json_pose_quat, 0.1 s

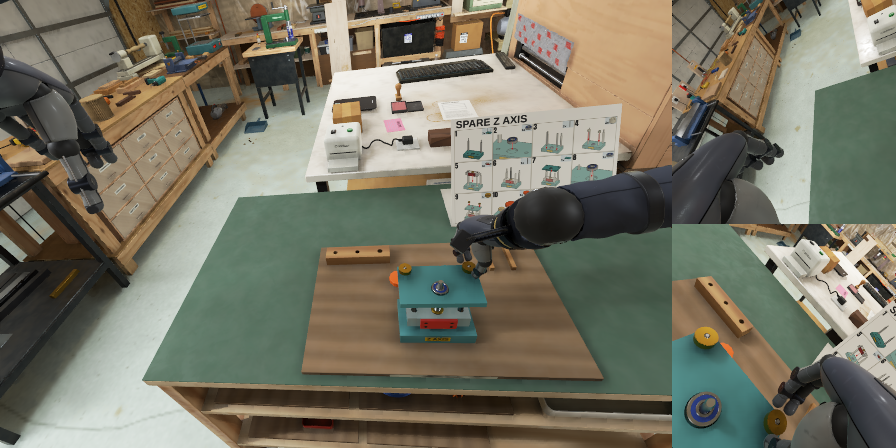R 464 -256 170, 0 -1 -100, 97 -24 0, 26, tips 15 26 124, 23 67 125, 6 67 125, -10 43 56, -22 42 51. L 583 222 497, 0 0 -100, -100 0 0, 96, tips 15 12 123, 21 -106 124, 4 -106 125, -13 -107 122, -28 -104 102. Base. Camera 188 97 646, 72 -26 -64, -44 -89 -13
{"right": {"position": [0.464, -0.256, 0.170], "rotation": [0.004, 0.787, 0.618, -0.004], "gripper": 0.026, "thumb": [0.015, 0.026, 0.124], "index": [0.023, 0.067, 0.125], "middle": [0.006, 0.067, 0.125], "ring": [-0.010, 0.043, 0.056], "little": [-0.022, 0.042, 0.051]}, "left": {"position": [0.583, 0.222, 0.497], "rotation": [0.000, 0.707, -0.707, 0.000], "gripper": 0.096, "thumb": [0.015, 0.012, 0.123], "index": [0.021, -0.106, 0.124], "middle": [0.004, -0.106, 0.125], "ring": [-0.013, -0.107, 0.122], "little": [-0.028, -0.104, 0.102]}, "base": [0.000, 0.000, 0.000]}

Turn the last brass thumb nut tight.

{"right": {"position": [0.464, -0.256, 0.171], "rotation": [0.002, 0.638, 0.770, 0.000], "gripper": 0.029, "thumb": [0.015, 0.024, 0.124], "index": [0.023, 0.068, 0.125], "middle": [0.006, 0.069, 0.125], "ring": [-0.010, 0.041, 0.058], "little": [-0.022, 0.041, 0.053]}, "left": {"position": [0.584, 0.221, 0.497]}}
